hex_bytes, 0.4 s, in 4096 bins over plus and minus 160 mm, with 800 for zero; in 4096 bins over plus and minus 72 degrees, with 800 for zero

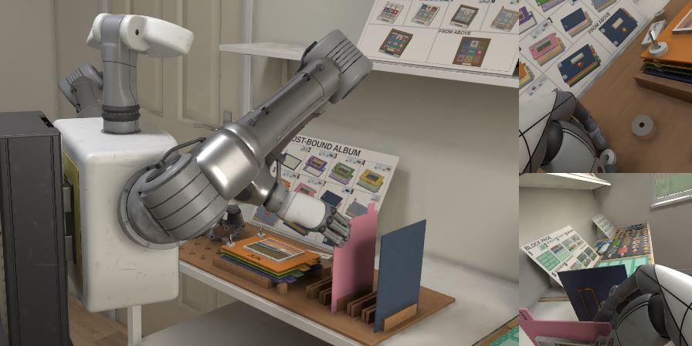R 184 500 1413, 59 64 49, 67 -5 -74, 12, tips 16 36 135, 25 65 135, 7 65 135, -12 66 131. L -76 683 1836, -1 100 0, -91 0 -42, 11, tips 17 -32 122, 18 -70 124, 7 -47 80, -11 -44 72. Base. Camera 697, 1 26 97, 100 -3 0

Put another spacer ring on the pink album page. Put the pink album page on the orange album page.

800800800800800800FFF8178798018007A38028097A17FC8007AE801800800800800800800F5180A7D27F58098217F7800800800800800800800800800
